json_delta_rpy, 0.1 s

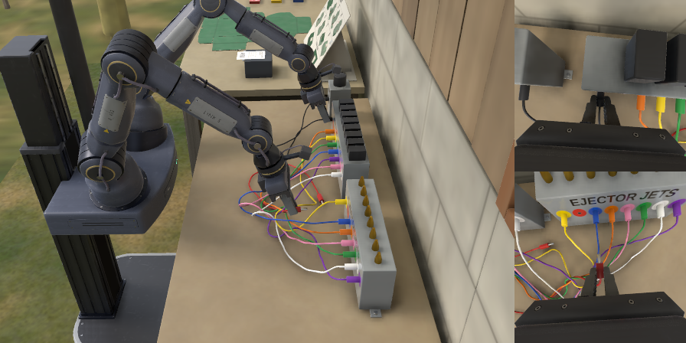R 530 -285 921, 34 0 -94, 0 -100 0, 12. L 650 216 878, 36 0 -93, 1 -100 0, 12. Base. Camera 510 -1261 1741, -5 81 -59, 100 3 -4

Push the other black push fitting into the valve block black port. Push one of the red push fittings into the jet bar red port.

{"right": {"position": {"x": -0.4, "y": 0.0, "z": 0.3}, "grip": 0.00}, "left": {"position": {"x": -0.4, "y": 0.0, "z": 0.3}, "grip": 0.00}}
